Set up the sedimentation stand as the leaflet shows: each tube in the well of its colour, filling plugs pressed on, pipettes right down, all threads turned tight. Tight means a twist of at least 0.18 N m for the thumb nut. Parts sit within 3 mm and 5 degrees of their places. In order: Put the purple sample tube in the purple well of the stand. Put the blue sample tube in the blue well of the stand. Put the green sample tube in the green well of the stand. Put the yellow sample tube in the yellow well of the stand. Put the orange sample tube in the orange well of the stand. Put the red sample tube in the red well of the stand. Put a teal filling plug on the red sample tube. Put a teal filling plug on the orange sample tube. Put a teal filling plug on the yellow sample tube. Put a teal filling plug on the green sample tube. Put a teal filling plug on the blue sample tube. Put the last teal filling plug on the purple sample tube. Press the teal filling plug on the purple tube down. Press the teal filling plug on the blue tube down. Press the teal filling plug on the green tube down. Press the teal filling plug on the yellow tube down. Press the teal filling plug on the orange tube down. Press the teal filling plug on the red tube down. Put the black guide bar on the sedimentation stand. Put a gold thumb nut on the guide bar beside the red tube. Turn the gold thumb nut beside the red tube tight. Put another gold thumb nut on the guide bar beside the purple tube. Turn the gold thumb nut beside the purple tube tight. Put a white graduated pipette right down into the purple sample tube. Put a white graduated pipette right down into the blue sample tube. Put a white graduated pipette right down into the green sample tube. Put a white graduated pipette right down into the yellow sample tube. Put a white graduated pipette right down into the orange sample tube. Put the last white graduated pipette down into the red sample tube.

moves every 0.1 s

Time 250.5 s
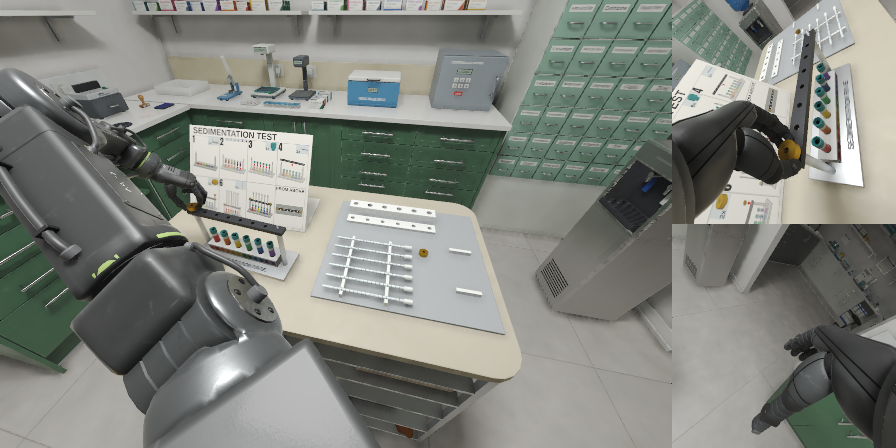C541 R624571214500600500599500513080t513490603i518589604m503590605r489590602l476588586e576511140 L406596379500600500404500471019t513476604i520445606m506445605r491465548l482465543e417524317 E554541

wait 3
Lt501493499i499506499m500504499
Lt500498500i500502500m500502500
Lt500501500i500499500m500499500
Lt500501500m500499500
Lt500502500i500498500m500498500
Lt500503500i500498500m500498500
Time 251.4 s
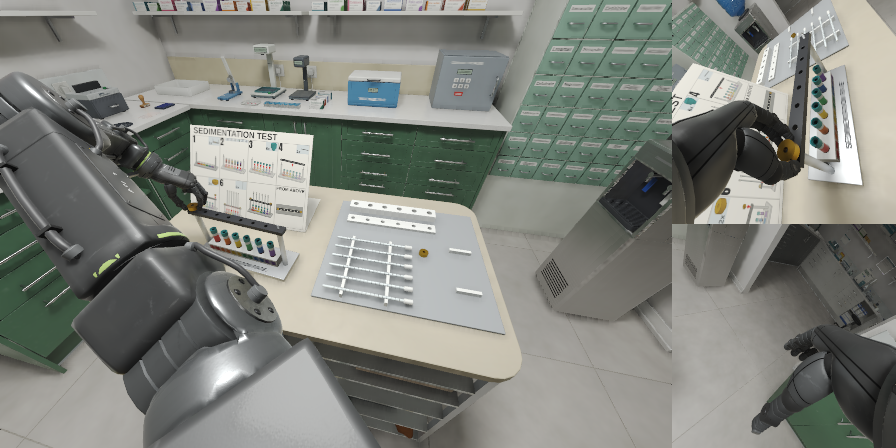C541 R624571214500600500599500513080t513490603i518589604m503590605r489590602l476588586e577511140 L406596379500600500404500473023t512478604i521443606m505442605r491464547l482465543e417525317 E554541

Lt500505500i500494500m500496500r500501501l500500501
Lt501504500i499494499m500496499r500502503
Lt501503500r500501505l500501503
Lm500499500l501502505
L500499499500498500500i500501500r500500502
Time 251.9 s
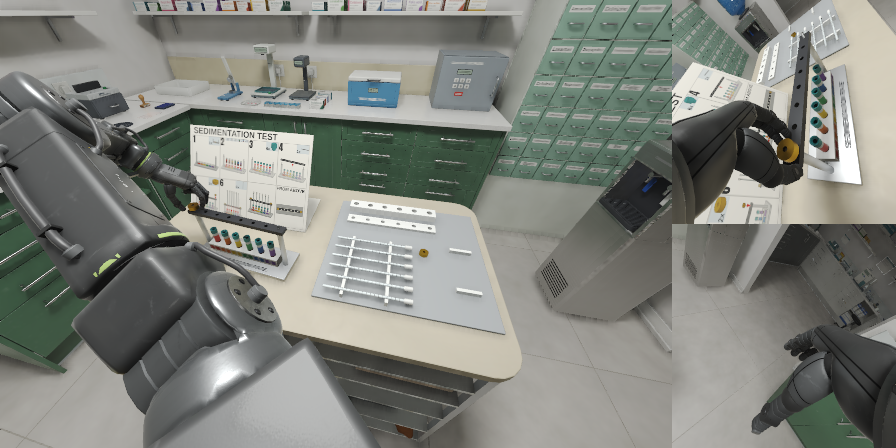C541 R624571214501600500599499513080t513490603i518589604m503590605r489590602l476588586e577511140 L406596379500600500404500473033t512483604i520436605m506437605r492466551l482466546e417525317 E554541

L500498499500488500500r500500502l500500503
L500497499500474500500l500500501
L500497499500457500500r500500502l500500501
L501497498501444500500r500500502l500500501
L501498498501436500500
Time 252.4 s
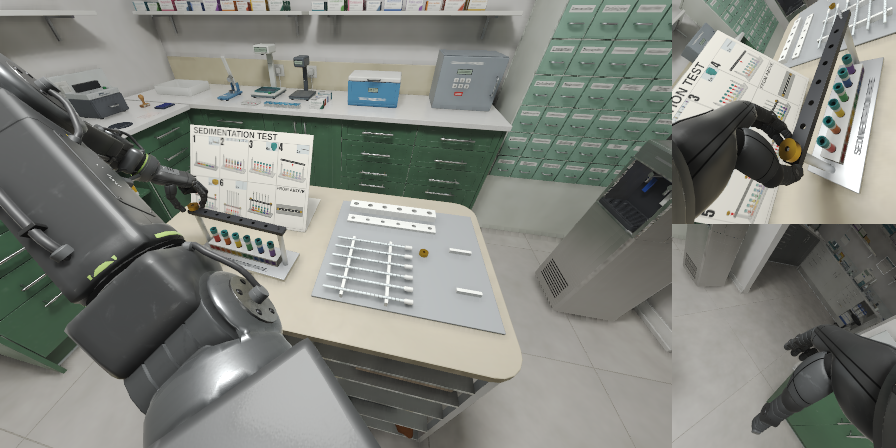C541 R624571214501600500599499513080t513490603i518589604m503590605r489590602l476588586e577511140 L406596379500600499416500445033t512483604i520438605m506438605r492466554l482467549e418517311 E554541

L501498497501431500500
L500498498500428500500r500500501l501500501
L500499498500427500500
L500499498500427500500
L500499498500429501500
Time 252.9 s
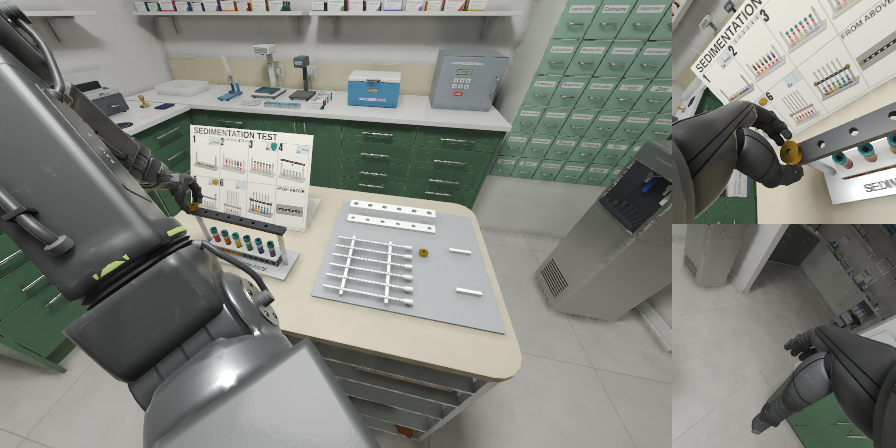C541 R624571214501600500599499513080t513490603i518589604m503590605r489590602l476588586e577511141 L406595380501600500507500400033t512483604i520438605m506438605r492466555l482467550e429502307 E554541

L500500497500435501500
L501500498500443501500
L501501499500457501500
L501500500500474501500
hold
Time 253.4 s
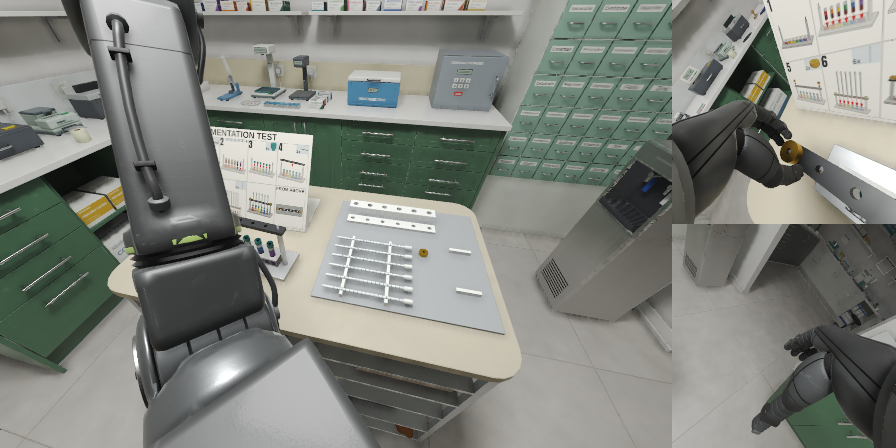C541 R624571214501600500599499513080t513490603i518589604m503590605r489590602l476588586e576511140 L406595379500600500571500430033t512483604i520438605m506438605r492466556l482467550e457499324 E554541

hold
hold
hold
hold
L500500499t500496500i500505500m500505500
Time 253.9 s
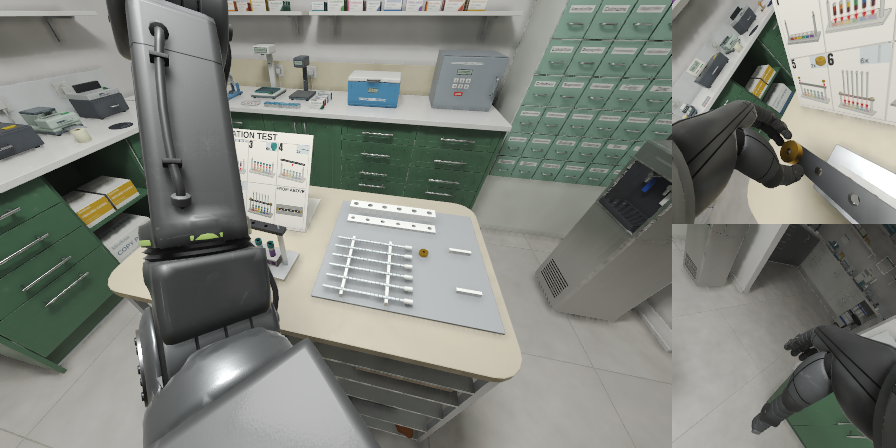C541 R624571214501600500599499513080t513490603i518589604m503590605r489590602l476588586e577511141 L406595379500600500574500432033t512483604i520438605m506438605r492466556l482467550e461500326 E554541

Li500510500
L499501499t500496500i500504500m500505500
Lt500496500i500505500m500505500
Li500499500m500505500
Lt500499500i500501500m500500499
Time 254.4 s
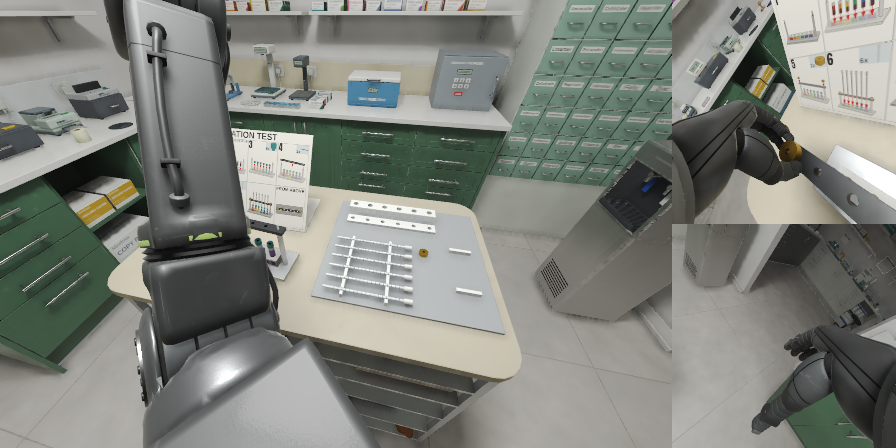C541 R624571214500600500599500513080t513490603i518589604m503590605r489590602l476588586e576511140 L406596379500600500574500432022t513479605i520444605m506445605r492466556l482467550e460500326 E554541

Lt501495499i499503499m500501499r500500499l500500499
Lr500500497l500500498
Lt501494498i499504499m500502499
Lt501494498m500503499l500500498
Lt500493498i500505499m500504499r500500498l500500498
Lr500500498
L499499499501505500500r500500498l501500498
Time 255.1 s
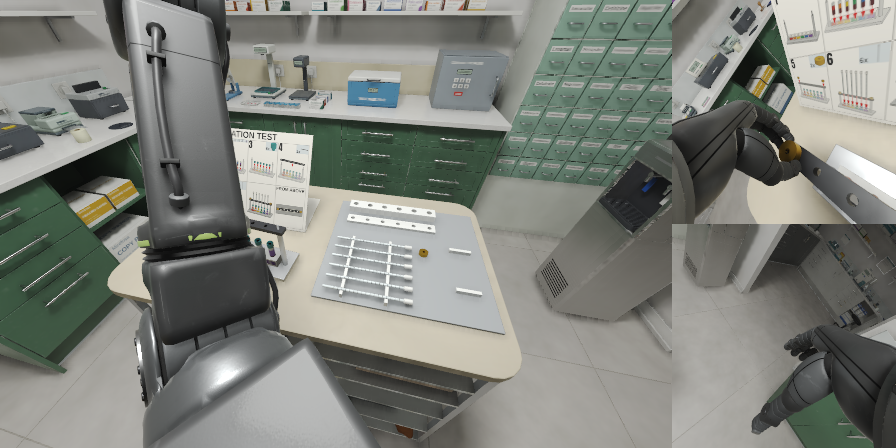C541 R624571214500600500599500513080t513490603i518589604m503590605r489590602l476588586e576511140 L406596379500600500573500432020t512478604i520445605m506445605r492466551l482467547e460500326 E554541

L499499498501514500500
L499499498500527500500i499504499m500502499r500500498l500499498
L499500498500540500500
L499500499500550500500
L499500499500557500500t500491498m499503499r500499498l500499498e436517460
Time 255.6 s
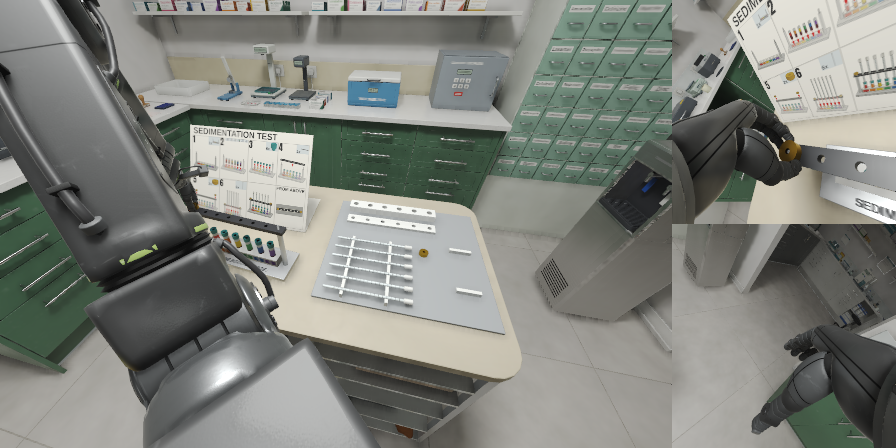C541 R624571214500600500599500513080t513490603i518589604m503590605r489590602l476588586e577511140 L406596379500600500536500407020t513478604i520445605m506445605r492466549l482466544e438498313 E554541

L499500498500560500500t500490498i499506499m499504499
L499500498500561500500t500489497
L499500498500561500500i499506498r500499499
L499500498500561500500
L499500498500561500500
